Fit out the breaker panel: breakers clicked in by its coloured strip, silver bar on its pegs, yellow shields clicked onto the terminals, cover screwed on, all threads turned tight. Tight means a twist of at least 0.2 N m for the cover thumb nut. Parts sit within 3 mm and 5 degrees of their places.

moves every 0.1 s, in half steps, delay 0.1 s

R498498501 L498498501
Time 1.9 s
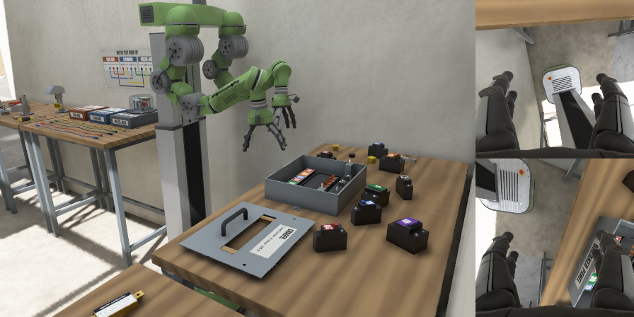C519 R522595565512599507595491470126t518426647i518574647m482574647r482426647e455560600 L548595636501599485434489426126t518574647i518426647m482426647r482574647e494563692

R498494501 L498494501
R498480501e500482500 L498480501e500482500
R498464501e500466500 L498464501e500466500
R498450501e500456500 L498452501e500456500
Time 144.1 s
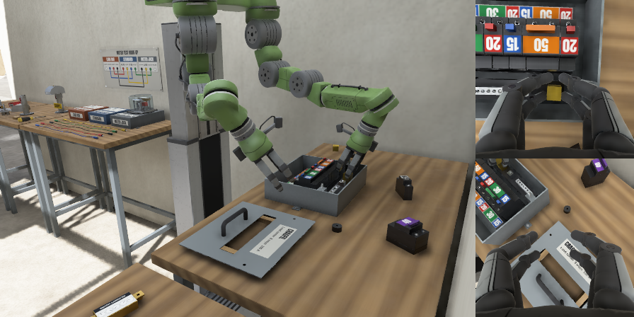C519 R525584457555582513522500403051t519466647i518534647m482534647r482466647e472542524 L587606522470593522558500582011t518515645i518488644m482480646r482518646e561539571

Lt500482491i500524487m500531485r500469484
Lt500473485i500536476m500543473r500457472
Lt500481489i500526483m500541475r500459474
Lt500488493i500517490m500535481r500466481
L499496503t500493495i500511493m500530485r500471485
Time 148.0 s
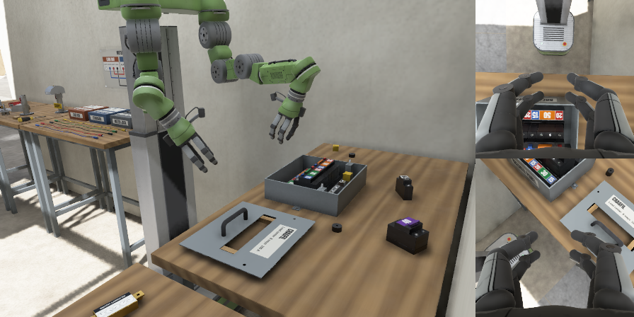C519 R475583493556582512522499403051t519466647i518534647m482534647r482466647e424542559 L537584557470593521558500582036t518526647i518474647m482474647r482526647e512525606

hold
hold
hold
hold
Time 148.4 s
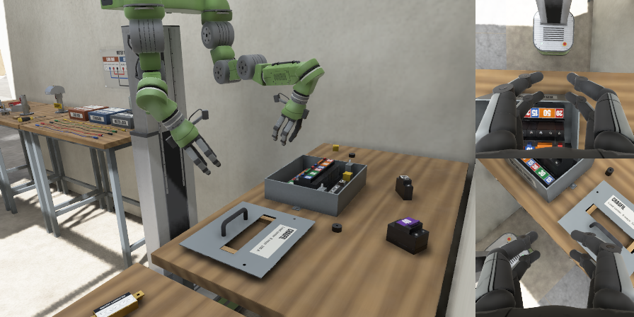C519 R477584491555582513522500403051t519466647i518534647m482534647r482466647e424542559 L539585556470593522558500582036t518526647i518474647m482474647r482526647e512525606

hold
hold
L504500502500498500500t500501500i500499500
L512502516501488495500t500506500i500494500m500494500r500506500
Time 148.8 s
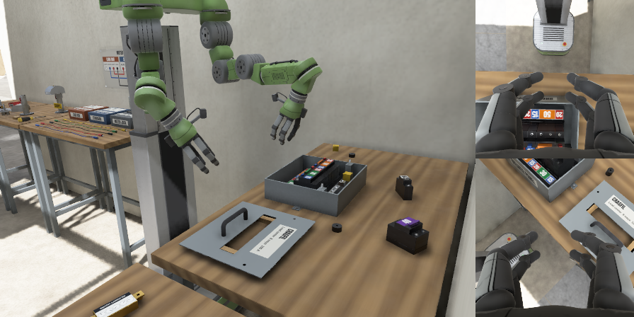C519 R476584492555582513522500403051t519466647i518534647m482534647r482466647e424542559 L538585556470593522558500582036t518526647i518474647m482474647r482526647e512525606

L526502531503478489500t500512500i500488500m500488500r500511500
L537502543503466482500t500515500i500485500m500485500r500515500
L546502550503456477500
L549502552505448476500m500493500
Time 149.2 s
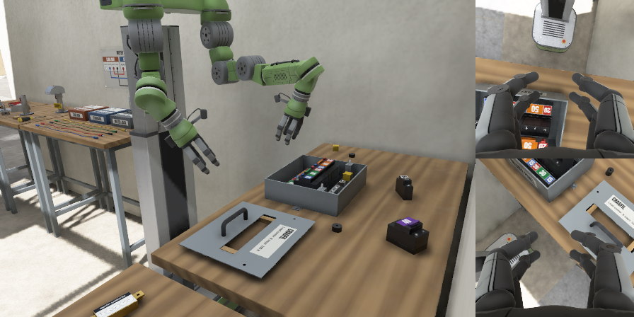C519 R476584492555582513522500403051t519466647i518534647m482534647r482466647e424542559 L544585561474595519544494590057t518537647i518464647m482464647r482536647e512527610

L551502551504442475500
L548500550501440474500
Re502498499 L547498549499440475500e491526540
L545498548498440478500
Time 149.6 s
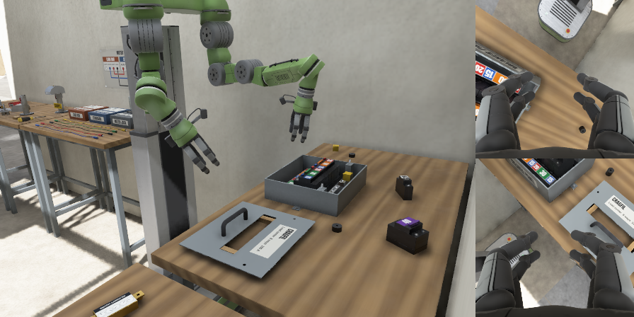C519 R476584492555582513522500403051t519466647i518534647m482534647r482466647e424542559 L555586572486598512501488599069t518543647i518458647m482458647r482542647e511531620

L542500547495440480500
L543498544492440479500
L543498544492440479500
L540500544489440481500
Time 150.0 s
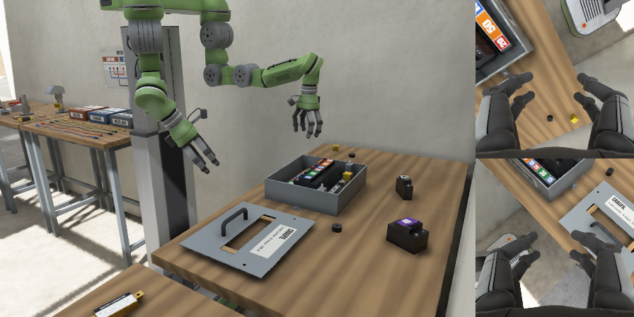C519 R476584492555582513522500403051t519466647i518534647m482534647r482466647e424542559 L566586581498600504455495589069t518543647i518458647m482458647r482542647e509535628

L539500542487440482500
L539500542485440483500
L539498542484440484500
L539500542482440485500
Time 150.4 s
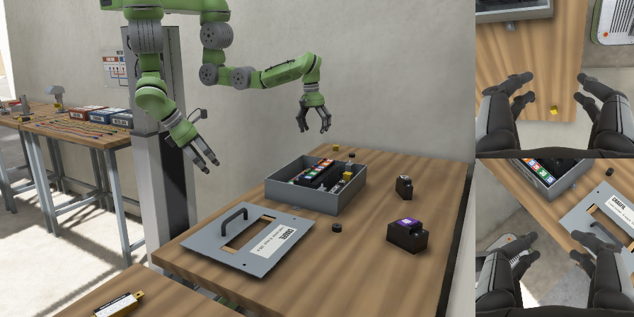C519 R476584492555582513522500403051t519466647i518534647m482534647r482466647e424542559 L575586590511599497420511559069t518543647i518458647m482458647r482542647e506539635

L541500541478440487500
L542500543477442488500
L540502544475442489500
L540504544473442490500
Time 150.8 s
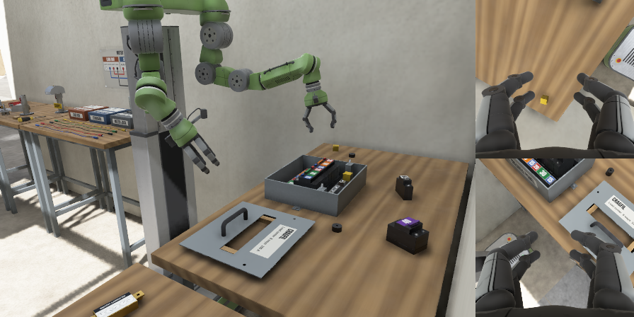C519 R476584492555582513522500403051t519466647i518534647m482534647r482466647e424542559 L585586599524597489404525515069t518543647i518458647m482458647r482542647e503541641

L540504544472442491500
L543506544472444491500
L544510546470446492500
L546512547466446494500
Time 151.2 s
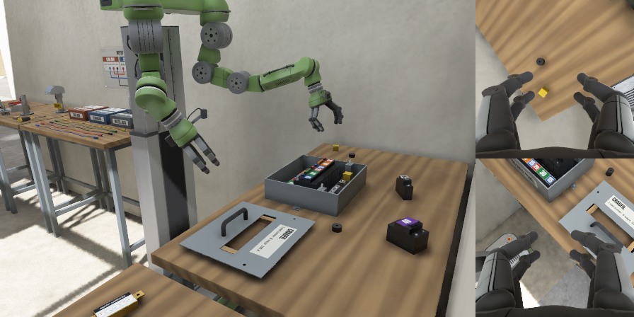C519 R476584492555582513522500403051t519466647i518534647m482534647r482466647e424542559 L594587608536592482410529467069t518543647i518458647m482458647r482542647e501544646

L546516547465446495500
L545524548463448496500
L541534545464452498500
L532544534468458498500
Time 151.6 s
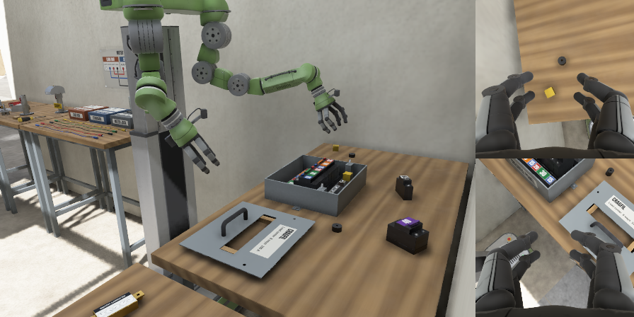C519 R476584492555582513522500403051t519466647i518534647m482534647r482466647e424542558 L605591618547585476433517428069t518543647i518458647m482458647r482542647e501547649

L521550524473466497500
L509548511483480499500
L501540502492492498500
L498524501
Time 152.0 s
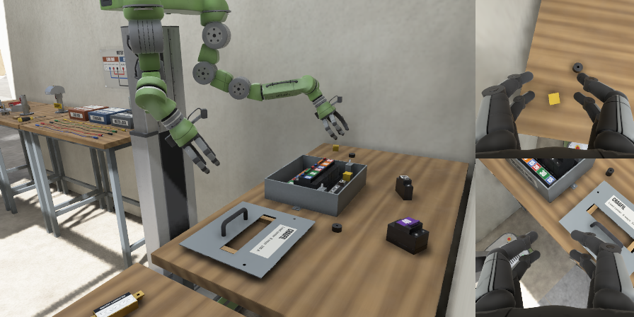C519 R476584492555582513522500403051t519466647i518534647m482534647r482466647e424542558 L611601623554579472453500412069t518543647i518458647m482458647r482542647e501551651

hold
hold
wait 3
L497498499
L496500498
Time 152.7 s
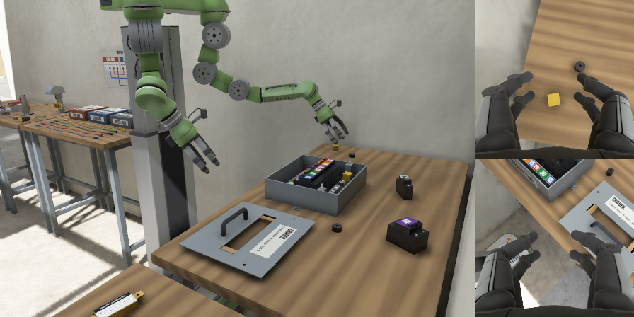C519 R476584492555582513522500403051t519466647i518534647m482534647r482466647e424542559 L611604623555579472454500411069t518543647i518458647m482458647r482542647e500552652

hold
hold
hold
L494500506500480500500t500494500i500506500m500505500r500494500
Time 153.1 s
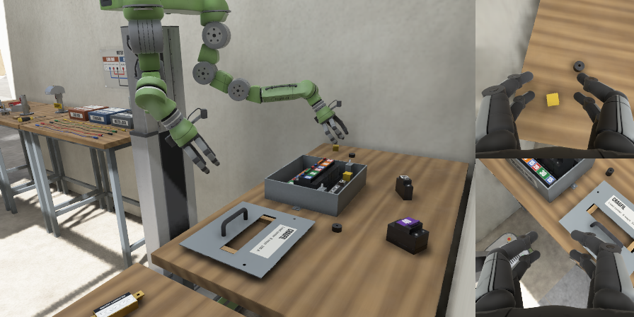C519 R476584492555582513522500403051t519466647i518534647m482534647r482466647e424542558 L611604623555579472454500411069t518543647i518458647m482458647r482542647e500552651

L493504511500464500500t500489500i500511500m500511500r500489500
L495510508500474500500t500488500i500512500m500512500r500488500
L497518502t500490500i500511500m500511500r500490500
L498524501t500488497i500517496m500517496r500483496
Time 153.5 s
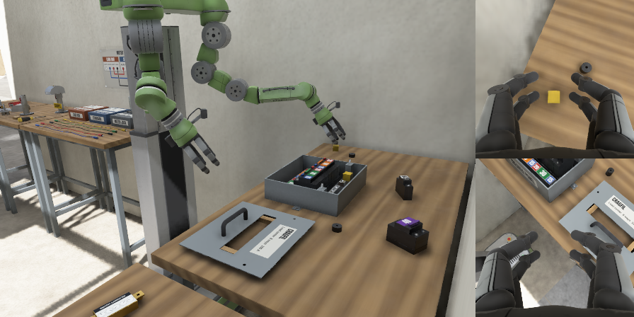C519 R476584492555582513522500403051t519466647i518534647m482534647r482466647e424542559 L610606624559579481470500405048t518532647i518468647m482467647r482532647e498553651

L499528503t500498500i500501500m500502500r500498500
L499524503t500493499i500509498m500510498r500491498
L498516501t500503502i500496502m500496502r500505502
L498508501t500502501i500497501m500497501r500503501
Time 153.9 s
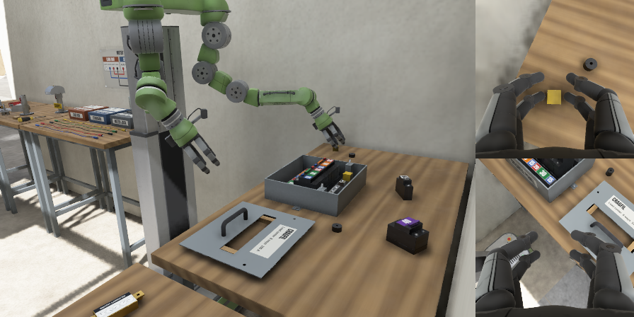C519 R476584492555582513522500403051t519466647i518534647m482534647r482466647e424542558 L610612625558579481470500405030t518524646i518477645m482477645r482522645e498554651

hold
hold
hold
Lt500496500i500503500m500503500r500498500
L498498501t500491500i500508500m500509500r500492500
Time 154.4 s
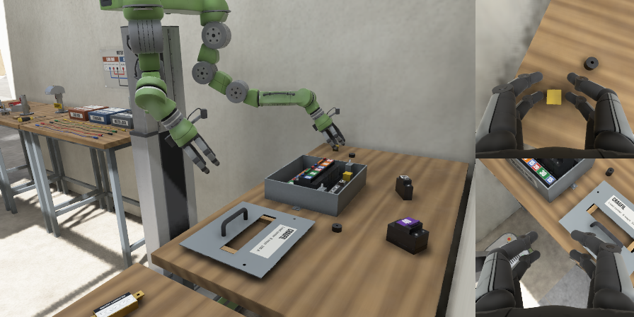C519 R476584492555582513522500403051t519466647i518534647m482534647r482466647e424542559 L610613624559579481470500405038t518527647i518473646m482473647r482526646e498555651

Lt500496500i500503500m500503500r500498500
Lt500488495i500517494m500518494r500482494
Lt500497500i500502500m500502500r500498500
Lt500496501i500503501r500501501
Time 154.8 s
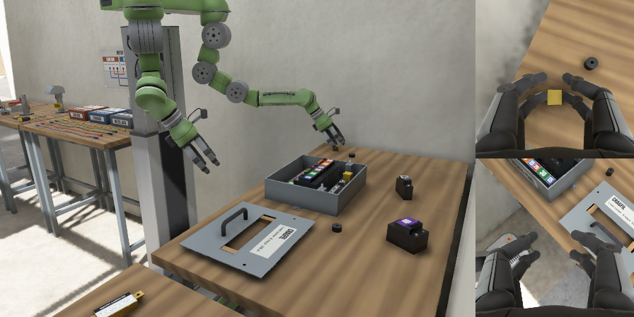C519 R476584492555582513522500403051t519466647i518534647m482534647r482466647e424542558 L610613624558579481470500405016t518516645i518484644m482482645r482519645e498555651

Li500499503m500498501r500503501
Lt500487494i500520491m500523490r500477491
Lt500471483i500541474m500544474r500456475
Lt500472483i500539474m500544473r500456473
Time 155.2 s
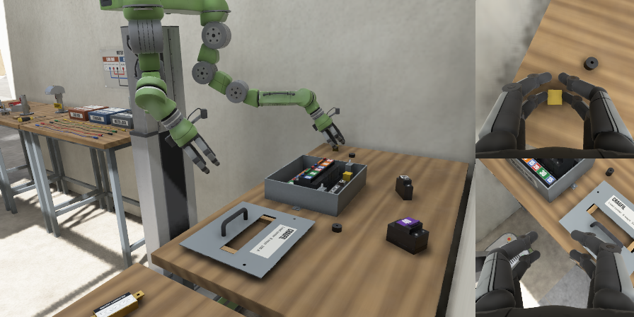C519 R476584492555582513522500403051t519466647i518534647m482534647r482466647e424542558 L610613624558579481470500405000t518508644i518493642m482483645r482518646e498555651

Lt500484491i500522487m500537480r500463480
Lt500491495i500512494m500528487r500471487
L498496501t500498499i500503499m500520493r500480493
L498492501t500505501i500494502m500510497r500490497
L498484501t500508502i500489504m500505499r500495499
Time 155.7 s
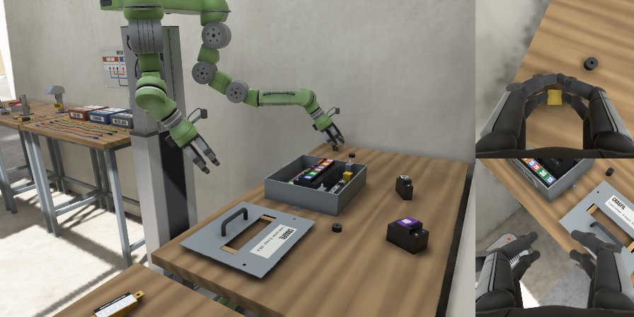C519 R476584492555582513522500403051t519466647i518534647m482534647r482466647e424542558 L610612624559579481470500405000t518508643i518496641m482483646r482518646e498555651

L498474501
L498468501t500499500i500501500m500513496r500487496
L498462501t500488495i500516492m500524489r500476489
L498464501t500479489i500529483m500536480r500464480
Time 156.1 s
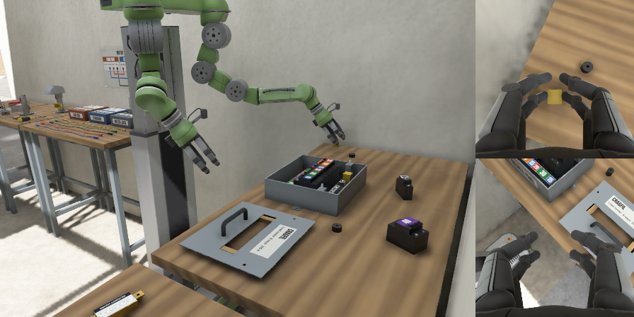C519 R476584492555582513522500403051t519466647i518534647m482534647r482466647e424542558 L610607624559579481470500405007t518512644i518490644m482482647r482519647e498553651

L498476501t500482490i500525485m500537478r500463479
L498490501t500489495i500515492m500532484r500468485
Lt500496498i500505498m500523490r500477491
Lt500503501i500496502m500513496r500487496
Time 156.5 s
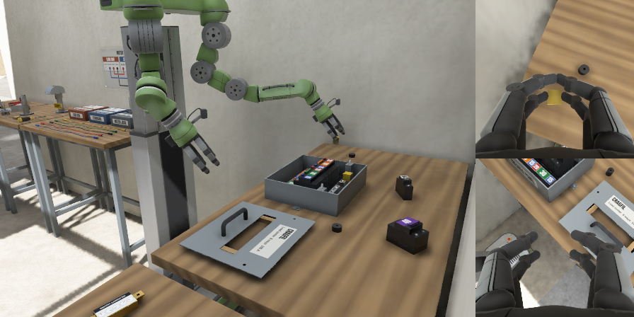C519 R476584492555582513522500403051t519466647i518534647m482534647r482466647e424542558 L610602624559579481470500405000t518507642i518497640m482483646r482518646e498552651

Lt500509503i500488505m500505499r500495499
hold
Lt501500500i500499500m500512495r500488495
L498496501t500489495i500515493m500523490r500477490
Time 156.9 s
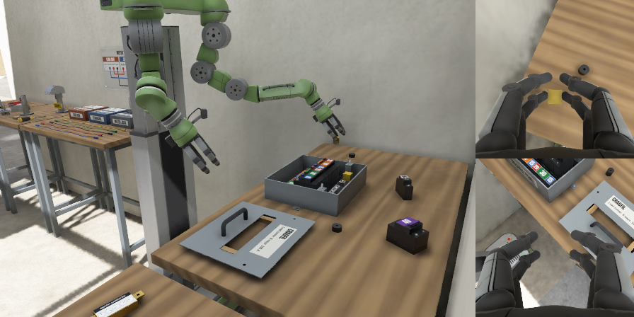C519 R476584492555582513522500403051t519466647i518534647m482534647r482466647e424542558 L610603624558579481470500405012t518515645i518487645m482482647r482519647e498552651

L497476490t500480490i500527485m500534482r500466482
L494456474500502500500t500482490i500525485m500536479r500464480
L486452445500504500500t500489495i500515491m500532483r500468484
L478458420500506500500t500496498i500506497m500523490r500477490
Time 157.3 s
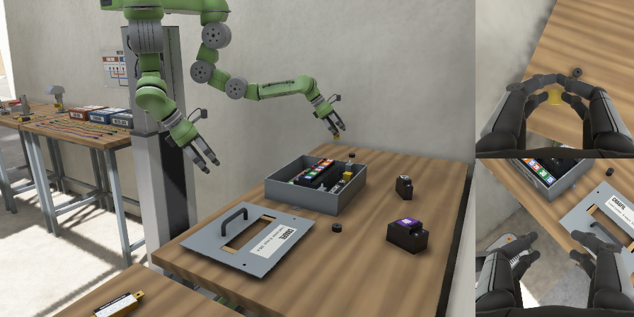C519 R476584492555582513522500403051t519466647i518534647m482534647r482466647e424542558 L609596620558579481469500405000t518507642i518497640m482483646r482518646e498550650

L476464405500508500500t500503502i500496502m500513496r500487496
L477472398499508503500t500509503i500488505m500505499r500495499
L474478394499508503500
L473482393500510500500t500502501i500497502m500510497r500490497
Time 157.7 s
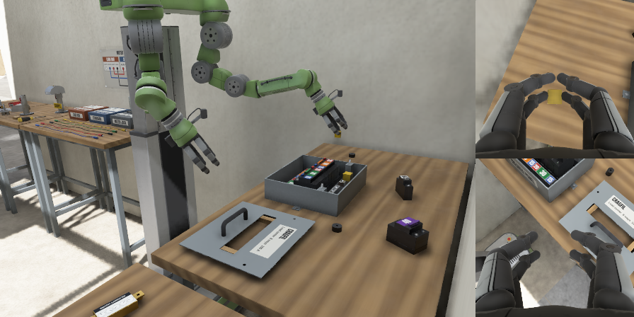C519 R476584492555582513522500403051t519466647i518534647m482534647r482466647e424542559 L604590598557579478464500407007t518513644i518490644m482482647r482519647e499547645

L474486394500510500500t500491497i500512495m500520492r500480492
L474488394498510501500t500481491i500526486m500532483r500468484
L474488394498510501500t500480490i500527483m500537479r500463480
L474490394499510498500t500509504i500487505m500502500r500497500
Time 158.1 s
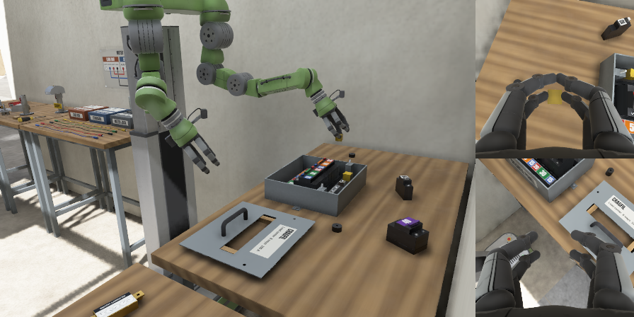C519 R476584492555582512522500403051t519466647i518534647m482534647r482466647e424542559 L599587575555580474457500410000t518507642i518496641m482483646r482518646e502545637

L474492394499510498500t500510504i500486506r500497500
L473494395498510501500t500510504r500496500
L473494393498510501500m500504499r500494499
L473498393497510499500t500501501i500498501m500505499r500493499
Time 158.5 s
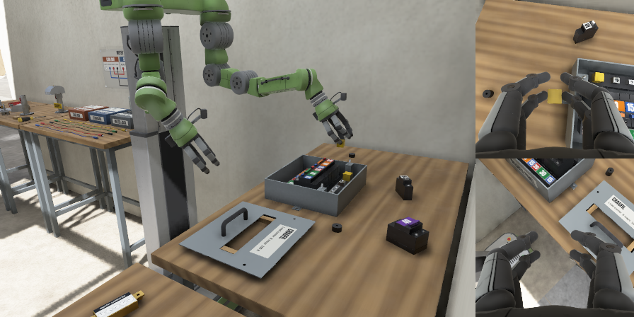C519 R476584492555582512522500403051t519466647i518534647m482534647r482466647e424542559 L593586551553580471451500413017t518517646i518484646m482481648r482519648e506542626

L474500394499508498500m500506498
L473500395497508499500t500499500i500501500r500492498
L474502394497508499500m500507498
L475506399500508500500t500499500m500508498r500491497
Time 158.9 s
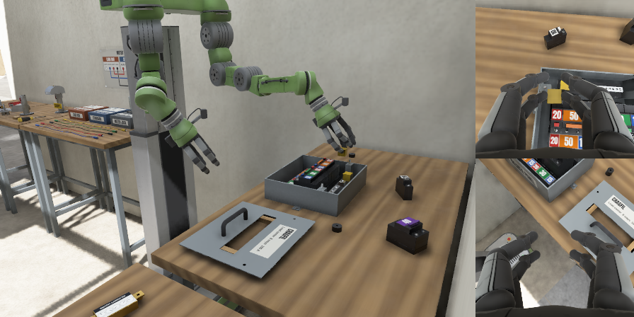C519 R476584492555582512522500403051t519466647i518534647m482534647r482466647e424542559 L588586526552579467446500416017t518517647i518483647m482481648r482518648e510537612

L477512411500508500500t500499500i500501500
L483522429497506499500t500499500m500509497r500490497
L492540463m500510497r500490497
L498554492m500511496r500490496
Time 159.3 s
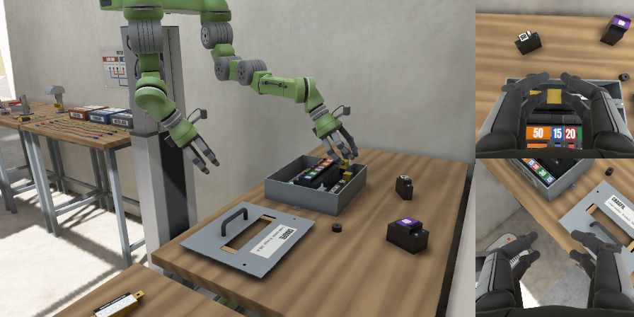C519 R476584492555582513522500403051t519466647i518534647m482534647r482466647e424542559 L584590507550579465442500418015t518516647i518484647m482481648r482518648e512529597

L500552507r500489496
L501536509m500512496
L500518504m500512496r500488496
Lm500513496
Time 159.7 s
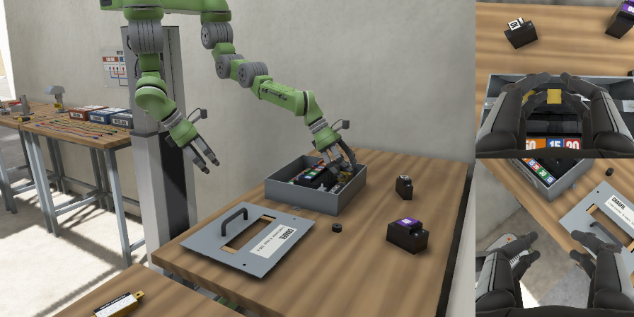C519 R476584492555582513522500403051t519466647i518534647m482534647r482466647e424542559 L583600507550579464442500418015t518515647i518484647m482481648r482518647e513531594

Lm500513495r500488495
Lm500514495r500487495
Lm500515495
Lm500515495r500486495
L500498507
